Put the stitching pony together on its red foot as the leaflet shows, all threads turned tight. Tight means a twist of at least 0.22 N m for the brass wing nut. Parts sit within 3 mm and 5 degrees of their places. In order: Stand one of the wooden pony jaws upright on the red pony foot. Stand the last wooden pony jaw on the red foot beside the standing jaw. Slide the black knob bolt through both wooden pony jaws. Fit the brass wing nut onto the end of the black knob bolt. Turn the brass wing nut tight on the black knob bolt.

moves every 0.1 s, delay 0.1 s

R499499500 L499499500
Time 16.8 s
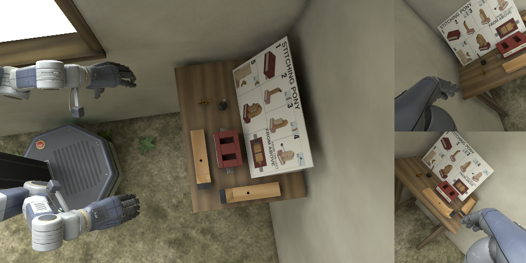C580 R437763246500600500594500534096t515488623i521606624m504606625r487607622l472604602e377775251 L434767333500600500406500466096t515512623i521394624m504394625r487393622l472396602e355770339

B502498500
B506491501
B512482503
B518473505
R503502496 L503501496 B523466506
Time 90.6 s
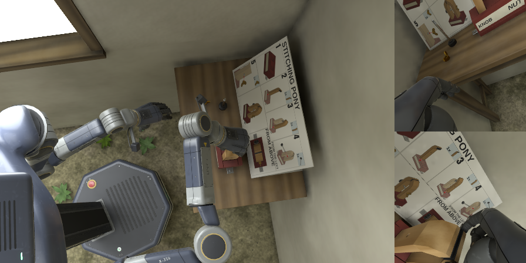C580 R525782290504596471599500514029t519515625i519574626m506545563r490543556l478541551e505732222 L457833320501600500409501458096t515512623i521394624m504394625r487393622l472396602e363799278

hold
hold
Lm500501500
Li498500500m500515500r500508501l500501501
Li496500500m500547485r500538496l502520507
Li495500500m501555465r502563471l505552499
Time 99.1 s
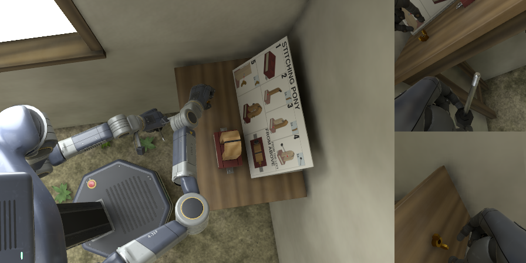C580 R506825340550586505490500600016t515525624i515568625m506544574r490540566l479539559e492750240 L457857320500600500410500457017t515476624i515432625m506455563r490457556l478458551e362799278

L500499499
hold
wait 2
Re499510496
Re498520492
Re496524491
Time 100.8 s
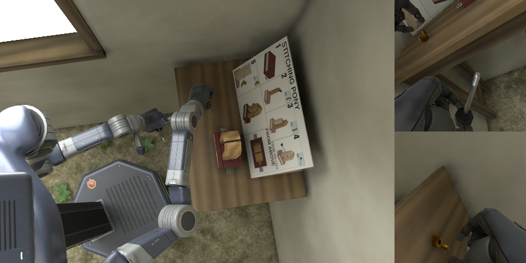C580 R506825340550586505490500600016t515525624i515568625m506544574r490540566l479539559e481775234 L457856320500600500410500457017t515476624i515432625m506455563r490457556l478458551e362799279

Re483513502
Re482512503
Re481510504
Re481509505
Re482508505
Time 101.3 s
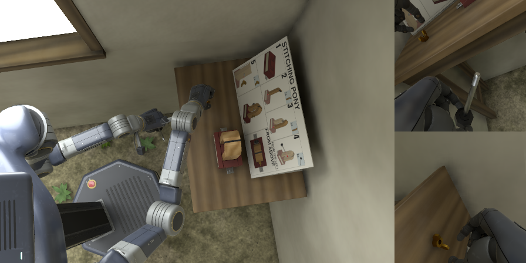C580 R506825340550586505490500600016t515525624i515568625m506544574r490540566l479539559e471782236 L457856320500600500410500457017t515476624i515432625m506455563r490457556l478458551e362799279

Re482506506
hold
R500500499500500500500
hold
R500498499
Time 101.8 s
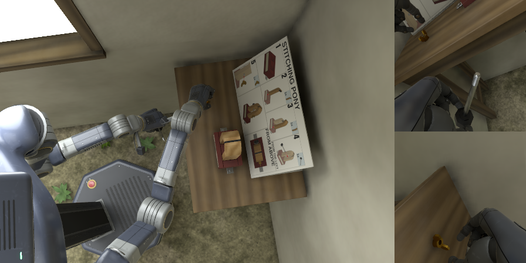C580 R506826340550586505490500599016t515525624i515568625m506544574r490540566l479539559e464785238 L457857320500600500410500457017t515476624i515432625m506455563r490457556l478458551e362799279

hold
Rt500502500i499498500
R499502498t500505500i500495500
R500505499
R500509499t500504500i500495500
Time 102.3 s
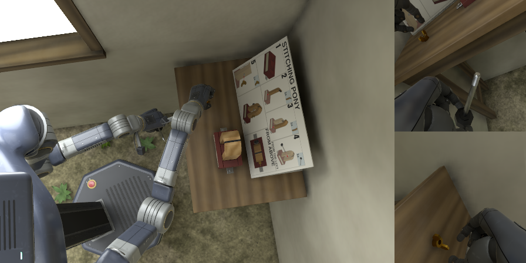C580 R506826340550586505490500600013t515527624i515567625m506544574r490540566l479539559e464785237 L457856320500600500410500457017t515476624i515432625m506455563r490457556l478458551e362799279

R500512499t500504500i500495500
R500512498t500504500i500495500
R499508499t500504500i501494500
R499504499t500504500i501494500
Rt500504500i501494500
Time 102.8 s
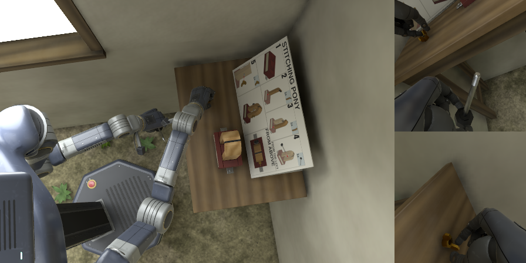C580 R506831340550586505490500600004t515533624i516560626m506544574r490540566l479539559e463785237 L457857320500600500410500457017t515476624i515432625m506455563r490457556l478458551e362799279

Rt500504500i501494500
Rt500504500
Rt500501500i500498499
Rt501506498i501493497m500500499
Rt501512496i502488495m500500497r500500497l500500498
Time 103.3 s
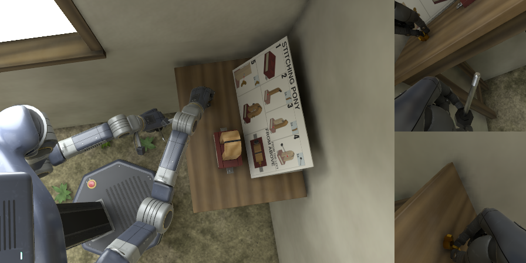C580 R506832340550586505490500600000t515537625i517553626m506544574r490540566l479539559e463785237 L457857320500600500410500457017t515476624i515432625m506455563r490457556l478458551e362799279

Rt502516494i503484494l501500497
Rm500500497r500500497
R499497499m500500497r500500497l501501498
R499493499m500500497r500500497l500500498
R500487497502500501500i499485493m500500497l500500498
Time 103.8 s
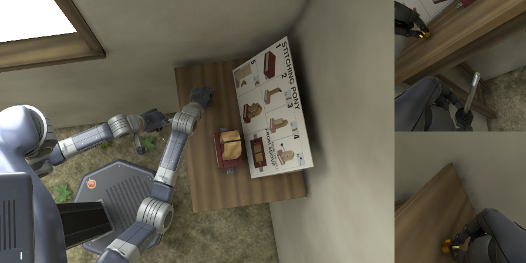C580 R506832340550586505490500600000t515539624i521551626m506544570r490540562l479540556e463785237 L457857320500600500410500457017t515476624i515432625m506455563r490457556l478458551e362799279

R500483493503501502500t503514495m500500497r500500497l500500498 Lt499491498i502509498
R498482485505502503500
R496482479508503504500t507513495i495487493m500500497r500501497l500501498e491519478
R496485472511504506500t505510497i494491496m500500497l500501498
R496487466514505507500
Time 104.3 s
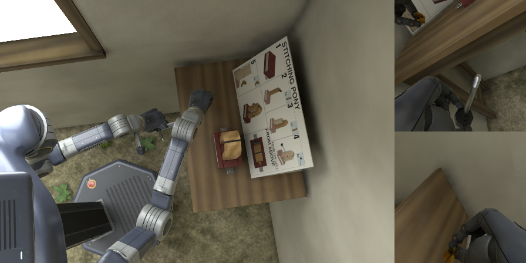C580 R505823335546588511493491599000t511544622i524547624m506544566r490540558l479540553e462791231 L457857320500600500410500457017t514476624i515432625m506455563r490457556l478458551e362799279

R495488463515506508500t509509497i500488495m500501498r499501499l500501499 L502495499502500499500
R495489463515506508500 L504489499504500497500
R495489464515506508500 L507481499506500495500
R495489463515506508500t508509497i498489495r500502499 L510473499509499494500t502491498
R494489463515505508500 L513467499512498492500
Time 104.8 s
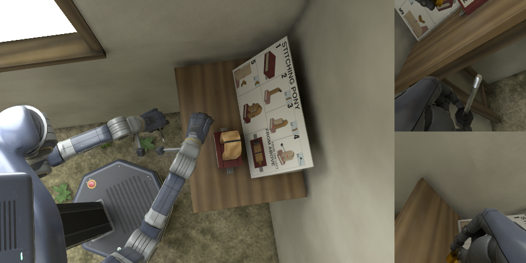C580 R502817318537588530505466594000t508545621i522546624m506545563r490541557l478542551e449802210 L459853320503600504410504457017t514476624i515432625m506455563r490457556l478458551e361798278

R494489464515505508500 L515462498513498491500
R495489464515505508500t510511497l500500499 L516460499514499490500
R496490464515506508500t510510498i500491496 L516460500514499490500
R498490465515506508500t510509499i500493497l501500500 L517462500514498490500
R501489466515505508500t510506500i500495498m500500501r500500501l501500501 L520465501514498490500
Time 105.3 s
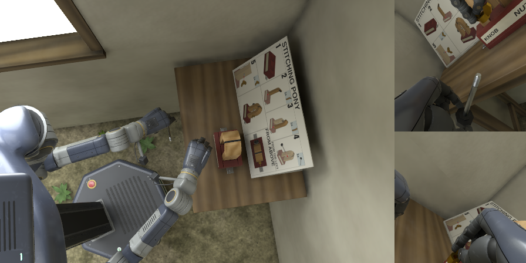C580 R499810297528580554523440577000t505544622i518546624m506545563r490543556l478542551e431805193 L468831321521593530414532459017t515476624i515432625m506455563r490457556l478458551e360797276

R505489466515505509500t510504500i500498499m500499503r500499502l501499502 L524471504514499490500
R510489467515505509500t510500502i499502501m500499505r500498505l501498504 L529477507514498490500
R513488468516505508500t510499502i499503501m500499506r500498506l500498505 L533482509514498490500
R514487469516506508500m500500506r500498506l500499505 L536485511514498490500
R514488469515506508500t511518494i503483492m500500503r500499503l500500502 L537487512514499490500
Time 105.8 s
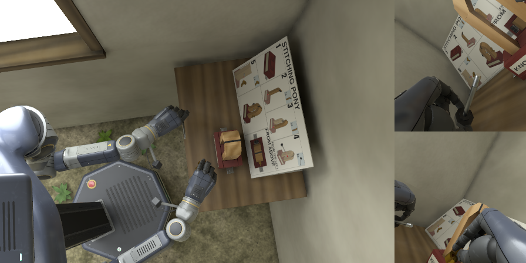C580 R502804278524565573540425553000t505541624i517548625m506544568r490541560l479540555e417803187 L484816324536577554425557468017t515476624i515432625m506455563r490457556l478458551e368801279

R514488469515505508500t509519494m500500498r500501498l501501498 L537488512514499490500
R514488469516505508500t507519493r500500497 L538488512514498490500
R514487469516505508500m500500497r500500497 L538487512514498490500
R513489471514505508500t509506499i499499499m500500498r500501498l500500498 L534488509513499490500
R512491474513505507500t510498502i498508503m500500501r500500501l500500501 L530490505511499492500
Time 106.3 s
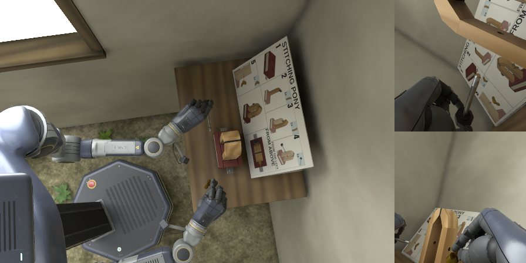C580 R510796261524544586556421525000t505544622i519543623m506544568r490541561l479540555e412801188 L506808332546552572438577484017t515476624i515432625m506455563r490457556l478458551e387805293

R508492480510504505500t511510498i500497499m500500503r500500502l500499502 L522492501508499494500
R504494487506502503500m500500499r499500500l501500500 L515494497505500496500
R502497494503501502500t510493503i498512504r500501498l500501498 L507497495503500498500
Rt508491504m500499501r499500500l500500501 L502499495501500499500
R499499500m500499503r500499503l500499503 L500500496
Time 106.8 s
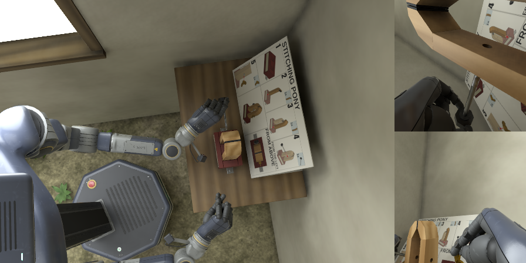C580 R515792252526532591564424508000t507551621i519538621m506545568r490541560l479540554e411801190 L518804332550536579447585495017t515476624i515432625m506455563r490457556l478458551e400804300

Rt508502500i499503502m500499501r500500501l500499501
Rm500500497r500501498l501501498 Lt502491498i500508498
Rt509504499i500500501m500500497r500500497l501501498
Rt508494503i498510504m500500497r500501497l501501498
Rm500500502r500500501l500500501
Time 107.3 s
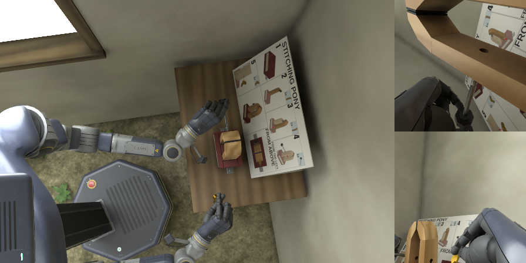C580 R515792252526532591564424508000t507548622i519540622m506544567r490541560l479540554e411801190 L518804331550536579447585494017t516476624i515432625m506455563r490457556l478458551e400804300

Rm500500504r500500504l500499503 L498499500
R498499501m500500506r500499505l500499504
Rr500499504l500499504 L498499501
Rm500500503
Rr500500502
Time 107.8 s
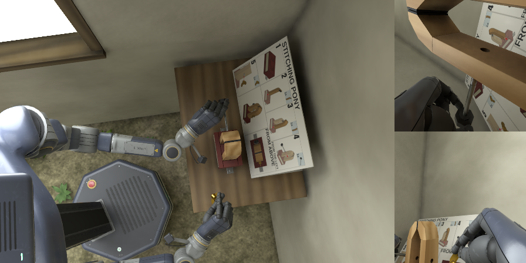C580 R515792252526532591564424508000t507546622i518542622m506544572r490541564l478540557e411801190 L518804331550536579447585494017t516476624i515432625m506455563r490457556l478458551e400804300

hold
R499500500500500499500m500500501
R498502501498501498500
R497505502495501496500 Lt499491498
R496507504492502493500
R495510505489503491500
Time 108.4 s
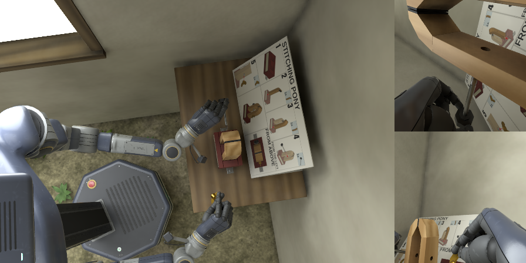C580 R514794253528534590562422511000t507546622i518542622m506544574r490540566l478539559e411801189 L518804331550536579447585494017t516476624i515432625m506455563r490457556l478458551e400804300

R494512506487503490500l501500501
R494513507486503489500t509509497i501496498m500500497r500500497l501500498
R494513507486503489500i501495498
R494513507486504489500t509509497m500500497
R494514507486504489500t508494503i498511504m500500497r500500497l501500497
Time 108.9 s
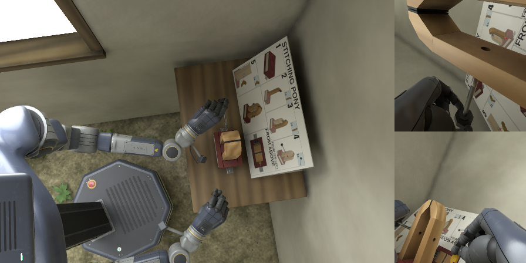C580 R512801256541549577547416528000t507548621i519540621m506544572r490540564l479539558e407800188 L518804331550536579447585494017t515476624i515432625m506455563r490457556l478458551e400804300

R494514507486504489500t507493503m500500497l500501498
R494514507486503489500i498509503m500499500r500501500l500501500
R494514507486503489500m500500503r500500503l500500502
R494514507486504489500m500500504l500499503
R494514507487504489500r500500503l500499503
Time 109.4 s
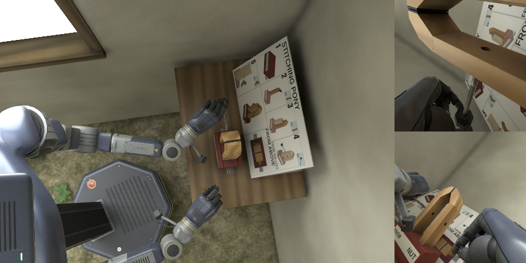C580 R510809260557557559533418548000t507546622i518543623m506543571r490541563l479540556e404798187 L518804331550536579447585494017t515476624i515432625m506455563r490457556l478458551e400804300

R494515507487503490500m500500502r500500502
R494516506488503491500i499508503
R495517505491502492500t507495502
R497519503494501494500i500508503
R498519501497501497500t506495502
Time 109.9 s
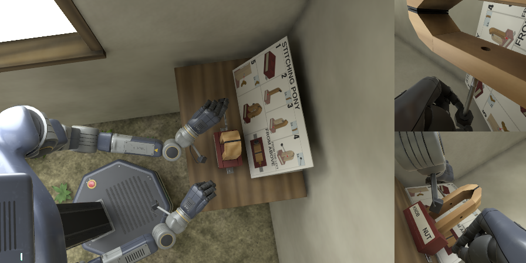C580 R508819263570558541522427564000t508546622i518543623m506544574r490540566l479539559e401797189 L518804331550536579447585494017t515476624i515432625m506455563r490457556l478458551e400804300

R499516500i500508503
R499511500
R499507500t505495502i500508503e503501498
R499503500e503501497
hold
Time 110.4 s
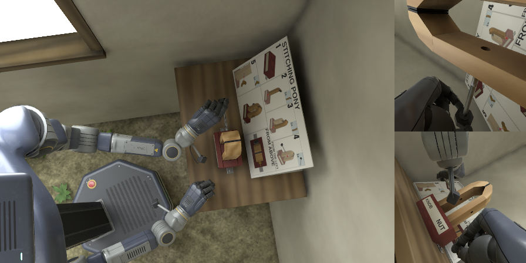C580 R508826263572557539521428566000t508546622i519544623m506544574r490540566l479539559e400797192 L518804331550536579447585494017t515476624i515432625m506455563r490457556l478458551e400804300

Rt504495502i500508503
Rt504495501i501508503
hold
hold
Rt503498500i501503501m500500499r500500499
R499500499499500500500t502501500i501499500m500500498r500500498l500500498
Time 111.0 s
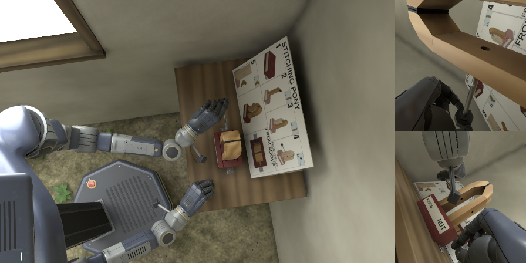C580 R508827263572557539521428566000t510542623i520550626m506544574r490540566l479539559e401797192 L518804331550536579447585494017t515476624i515432625m506455563r490457556l478458551e400804300

R499499499498499499500t501497501i500502501l500500499
R498499498497498498500t501482502i498517503m500500501r499500500
R497499497494496497500t501471502i498530502r500500502l500500501
R497499496492495495500t502471500r500500502
R496498495490494494500i498519498
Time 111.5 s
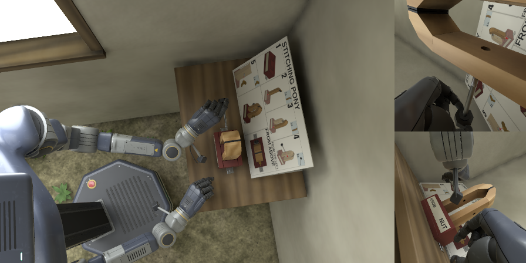C580 R507826262572557538515433572019t512523625i519570628m506544574r490540565l478539559e401797190 L518804331550536579447585494017t515476624i515432625m506455563r490457556l478458551e400804300

R496499494487493494500t502490499i497509498l501500501
R495500493486493493500t503494500
R495498493487493493500
R495498494487492493500t501499501
R495498494487492493500t500501500
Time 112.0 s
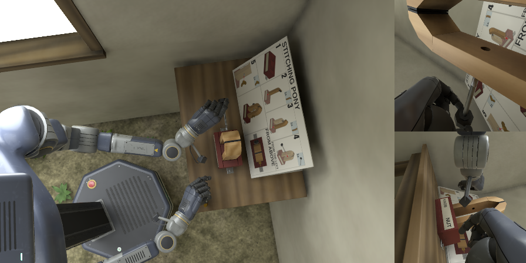C580 R506826259575557534499449586040t514509624i516583626m506544574r490540566l479539560e402797185 L518804331550536579447585494017t515476624i515432625m506455563r490457556l478458551e400804300

R495498494487493493500t500502500
R495499494487493493500i499499499
R495499494487492493500
R495498494487492493500
R496499494487493493500
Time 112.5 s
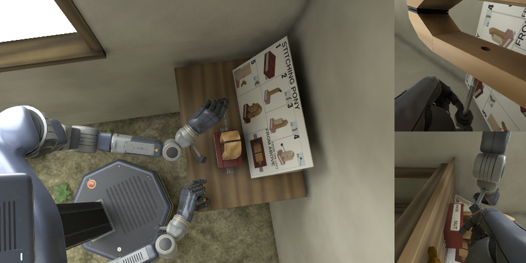C580 R503825255577555531479477595038t515510624i515582625m506544574r490540566l479539560e402796183 L518804331550536579447585494017t515476624i515432625m506455563r490457556l478458551e400804300

R495501494488493493500
R496502495490494494500
R497504496492495496500
R498505498494497497500
R498505499
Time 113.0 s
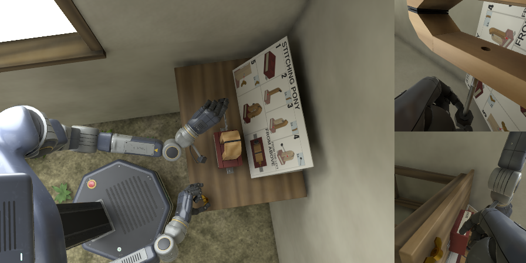C580 R501826253580553529467499594038t515510624i515582625m506544574r490540566l479539560e402796182 L518804331550536579447585494017t515476624i515432625m506455563r490457556l478458551e400804300

R498503499
R499501500500500500500
hold
hold
R499501494500499500500
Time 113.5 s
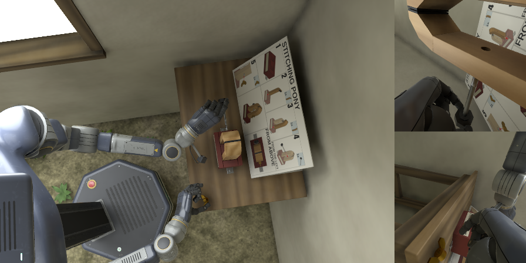C580 R501828253580553528466501594038t515510624i515582625m506544574r490540566l479539560e402796181 L518804331550536579447585494017t515476624i515432625m506455563r490457556l478458551e400804300

R498503489
R497508487 L499499499
R497512488500499500500
R498513493
R500511498
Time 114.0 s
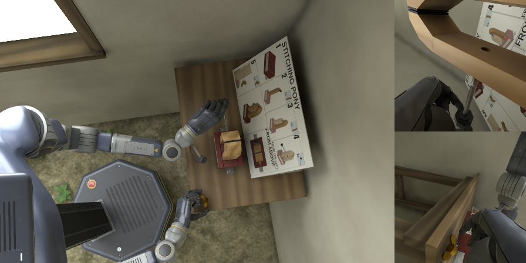C580 R500832247579553530465501594038t515510624i515583625m506544574r490540566l479539560e401795181 L518804331550536579447585494017t515476624i515432625m506455563r490457556l478458551e400804300

R500506499
hold
hold
R499500500t500505500i500495500
R499501500501501501500
Rt500505500i500495500
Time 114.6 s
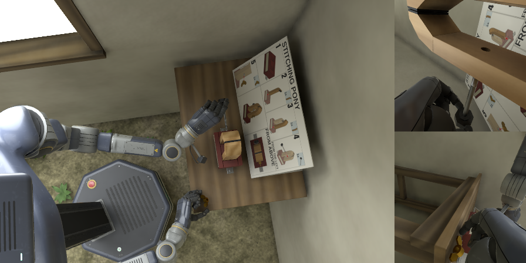C580 R501834247579553530465500594035t514512624i515581625m506544574r490540566l479539560e401795180 L518804331550536579447585494017t515476624i515432625m506455563r490457556l478458551e400804300

Rt501504500i500495500
Rt501504500i500495500
hold
Rt501504500i500495500
R499500499t502504500
Rt502502500i501498500
Rt502506499i501494499m500500498r500500498l500500498
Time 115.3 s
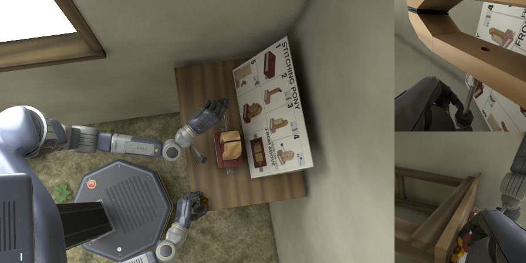C580 R500835247579553529466499594028t513517624i514575625m506544574r490540566l479539560e401795181 L518804331550536579447585494017t515476624i515432625m506455563r490457556l478458551e400804300

Rt502508499i502492499m500500497r500500497l500500497
Rm500500497l501500497
Rt502509500i502491499m500500497r500500497l501500497
Ri501491499m500500497r500500497
Rt501508499m500500497l500500498
Rm500500497r500500497l500500498
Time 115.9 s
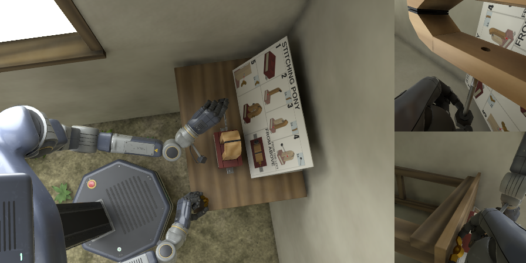C580 R500834247579553529466499594026t514518624i515574625m506544570r490540562l479539556e401795181 L518804331550536579447585494017t515476624i515432625m506455563r490457556l478458551e400804300

hold
Rt502508499m500500497r500500497l500501498
hold
Rm500500497r500501498l500501498
R499497500
R499493500
R500487500500500501500m500501499r499501499l500501499
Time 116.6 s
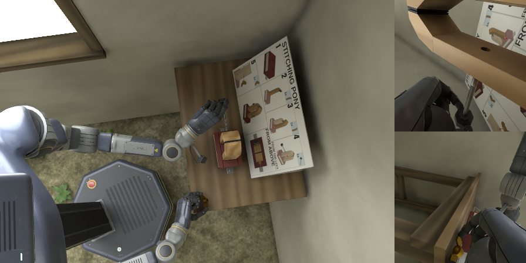C580 R500834247579554529466499594023t515520624i515572625m506544564r491541557l479540552e400795180 L518804331550536579447585494017t515476624i515432625m506455563r490457556l478458551e400804300

R501484501500501503500t501506499i501495499
R502484502502504506500t500505499i500495499r499501499l500501500
R502487503503505508500t499500501i499500501m500499511r500499509l501498509
R501493502501503506500t499500501i499501501
Rt500500501i500500501r500499508
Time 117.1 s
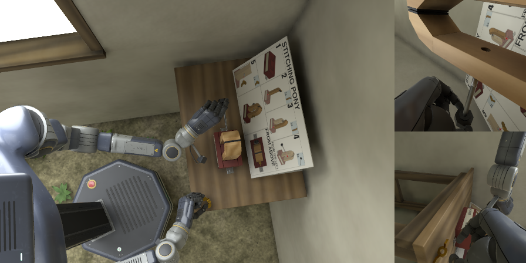C580 R501827248575560527471494595011t515527623i515564625m507543568r490540561l479540555e402796182 L518804331550536579447585494017t515476624i515432625m506455563r490457556l478458551e400804300

Rt500503501i500497501l500500502
Rt500504500
Rt500504500i500496500
Rt500505500i501493500
hold
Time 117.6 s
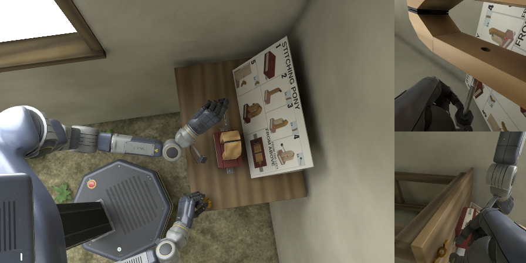C580 R501827248575561527471494596007t515531624i515561626m506543574r490540566l479539560e402796182 L518804331550536579447585494017t515476624i515432625m506455563r490457556l478458551e400804300

Rt500504500i501494500
Rt500504500i501493500
Rt500504500
R499499500500499500500t500494500i499507500
R500498499500497500500t500485500i498522500
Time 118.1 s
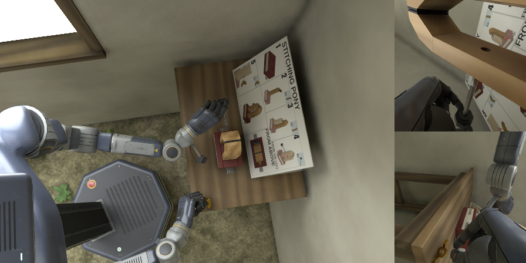C580 R501827248575561527471494595000t515537624i517552626m506543574r490540566l479539560e402796182 L518804331550536579447585494017t515476624i515432625m506455563r490457556l478458551e400804300

R501498499499494500500t500481500i498523500
R501497498498490500500t500486500i499517499
R502496498498486501500
R503495498498484501500
R503495498498483500500
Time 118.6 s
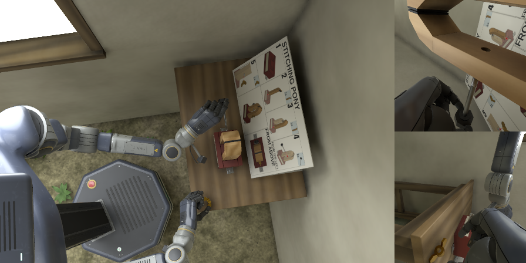C580 R502826248568562538454496589027t515518624i515577625m506544574r490540566l479539560e408799184 L518804331550536579447585494017t515476624i515432625m506455563r490457556l478458551e400804300

R502495498498483500500
R502496498498484501500
R502500498498486501500
R501503499498490501500
R500505500499494500500
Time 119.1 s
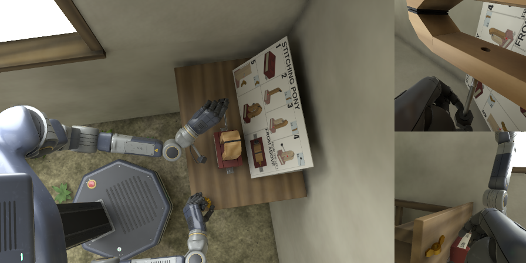C580 R503824247554564554430498571028t515517624i515577625m506544574r490540566l479539560e422804192 L518804331550536579447585494017t515476624i515432625m506455563r490457556l478458551e400804300

R500504500
hold
R499500499
hold
R499500500
R499501500
R499504500
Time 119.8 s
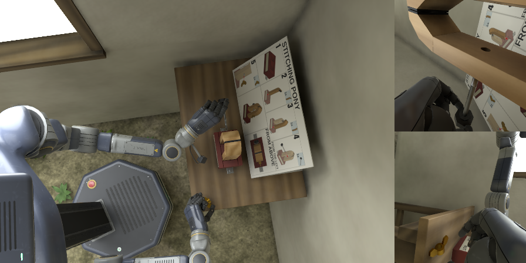C580 R503826247552565556428499569028t515517624i515577625m506544574r490540566l479539560e425804194 L518804331550536579447585494017t515476624i515432625m506455563r490457556l478458551e400804300

R499507500
R499511500499500500500
R499513500
R499510500
R499506500500501500500
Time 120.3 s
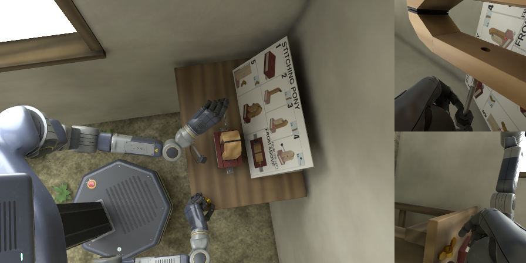C580 R503831247552565555428499569028t515517624i515577625m506544574r490540566l479539560e424804193 L518804331550536579447585494017t515476624i515432625m506455563r490457556l478458551e400804300

hold
R499500500
R499500500
hold
Rt500506500i500496500
hold
R499499500t500506500i500496500
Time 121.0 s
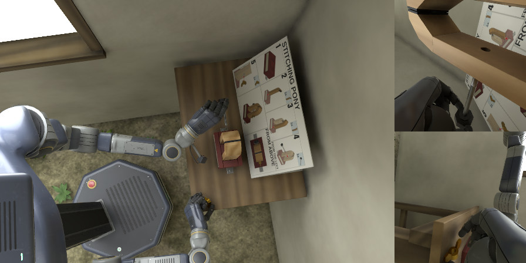C580 R503833248552565555428499570027t515518624i515576625m506544574r490540566l479539560e424804193 L518804331550536579447585494017t515476624i515432625m506455563r490457556l478458551e400804300

Rt500505500i500496500
Rt500504500i500496500
Rt500504500i500496500
R499499499t500505500i500499500
Rt500505500i500501500
